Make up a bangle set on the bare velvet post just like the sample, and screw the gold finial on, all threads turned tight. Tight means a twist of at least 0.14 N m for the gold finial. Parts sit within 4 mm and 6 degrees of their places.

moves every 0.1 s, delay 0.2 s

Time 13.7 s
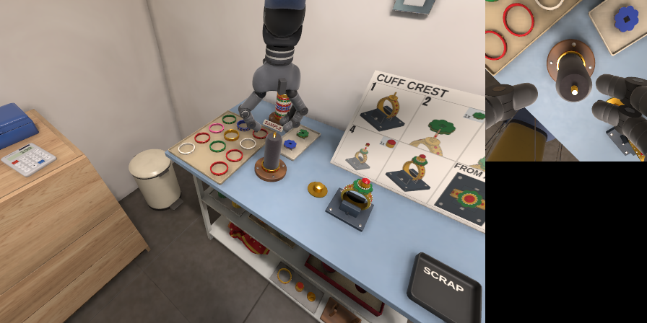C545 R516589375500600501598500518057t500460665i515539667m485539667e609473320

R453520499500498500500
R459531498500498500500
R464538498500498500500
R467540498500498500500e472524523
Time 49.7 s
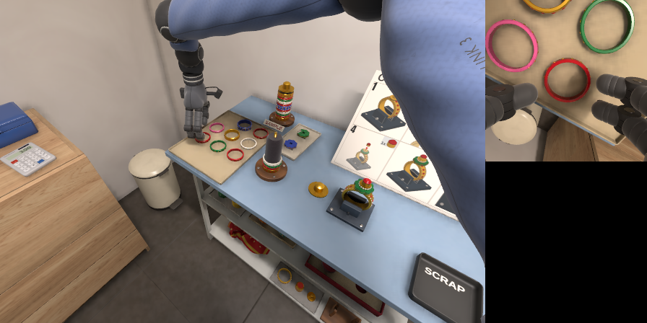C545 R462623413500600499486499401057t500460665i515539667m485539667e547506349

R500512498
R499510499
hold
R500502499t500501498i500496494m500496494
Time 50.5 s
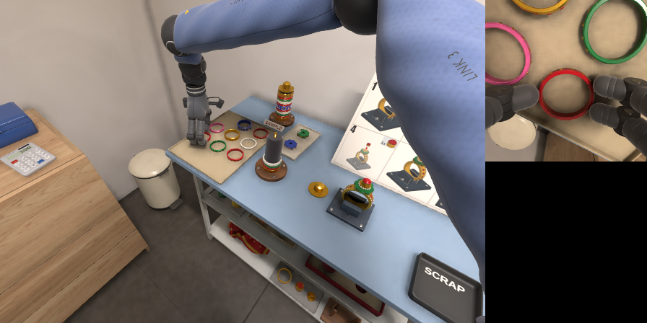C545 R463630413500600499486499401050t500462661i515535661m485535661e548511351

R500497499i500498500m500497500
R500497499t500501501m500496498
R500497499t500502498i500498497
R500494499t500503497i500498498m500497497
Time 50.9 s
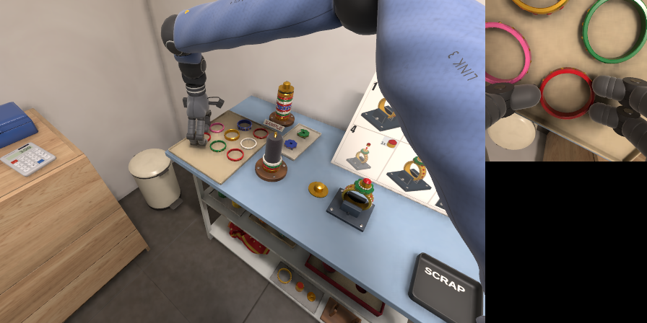C545 R463630413500600499486499401049t500463663i515534662m485535662e548511351

R501482498t500504497i500497499m500496498
R505471495500502500500t500504497i500497499
R518466487500506500500t500505497m500496499
R531467479500511500500i500496499e536470489
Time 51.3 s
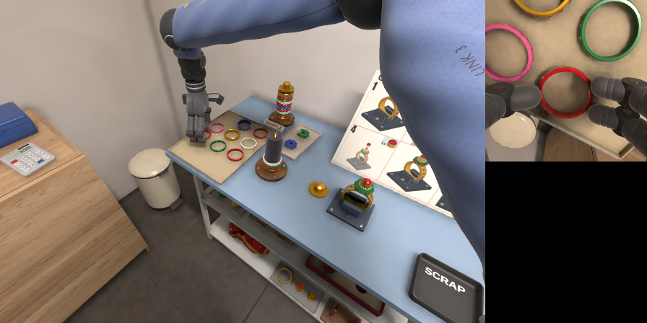C545 R463625412500600499486499401046t500464661i515533660m485533660e549509350

R540468475500513500500t500506497i500495498m500495498e542464485
R542469472499514500500t500507497e546471485
R541470472499514500500i500494498m500494498e548478485
R542471473499514500500t500508497e542470479
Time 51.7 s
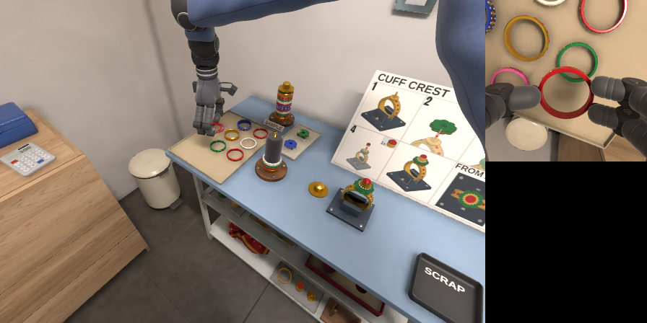C545 R476612404500600500470500405047t500464660i515533660m485533660e562497346

R541471473499514500500i500493497m500493498e540470477
R541470472498514500500e542478478
R541472472498514500500t500509496i500492497
R542474472499514499500t500510496m500492498e541479474
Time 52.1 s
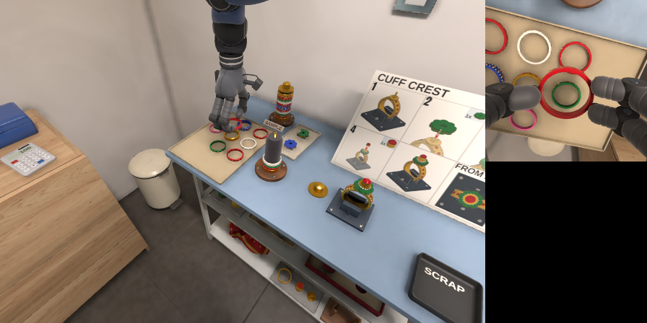C545 R494600392499600501451500413047t500464660i515533660m485533660e582484337

R544480471499514499500e538475469
R543488471498514499500e540484472
R537496475498512500500m500493498e537497480
R528500482499508500500t500509497
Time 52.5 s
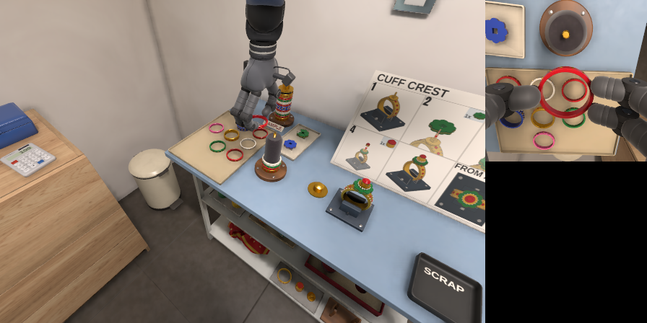C545 R512590380499600501434500425047t500464660i515533660m485533661e601475325

R514501490499504499500
R503500496
hold
hold
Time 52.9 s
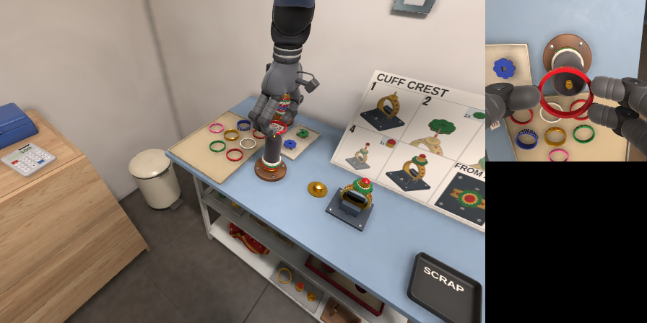C545 R522590374499600500427499432047t500464660i515532660m485533661e612474318

hold
hold
hold
R498499500
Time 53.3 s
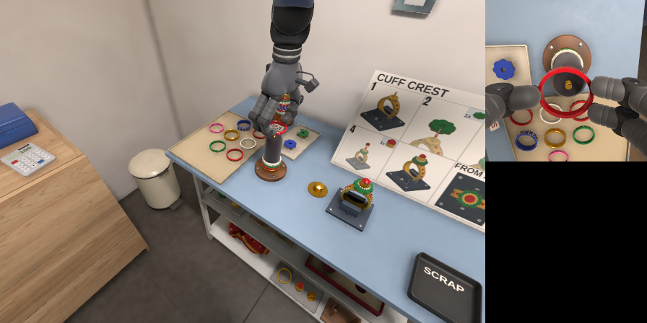C545 R522590374500600499427499432047t500464660i515532660m485533661e612474318

hold
hold
hold
R498507497502500499500i500492496m500494499
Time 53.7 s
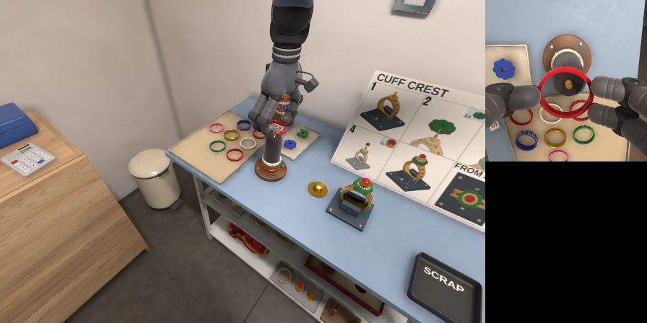C545 R522590374500600499427499432047t500464660i515532660m485533661e612474318

R497515496504500498500
R497518497504500498500
R498517499
R499517499t500512495i500490495m500492497
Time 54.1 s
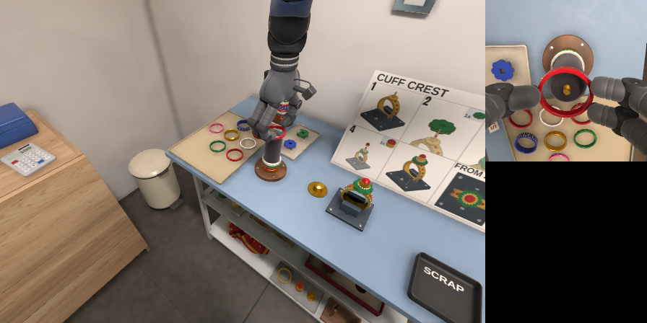C545 R521595373501600503427503432047t500463660i515532659m485533661e612475319

R499520499i500489495m500491497
R499529499t500513495e499516511
R499536499t500510497i500491497m500493498
R499534499t500503499i500497499m500498499
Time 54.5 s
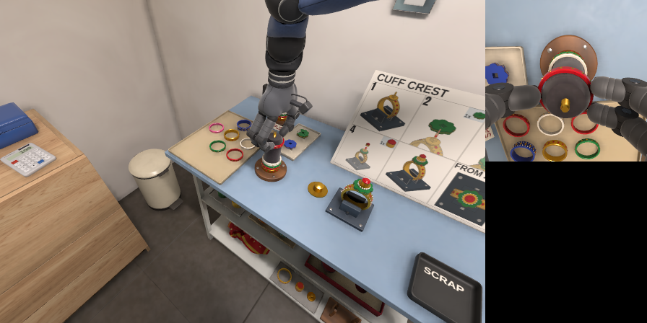C545 R521603373502600504427504432047t500463660i515532659m485533661e612479323

R499526500t500499500i500501500m500501501
R499514499t500498502i500502502m500502504
Rt500496506i500504505m500504507
Rt500495507i500505506m500501505
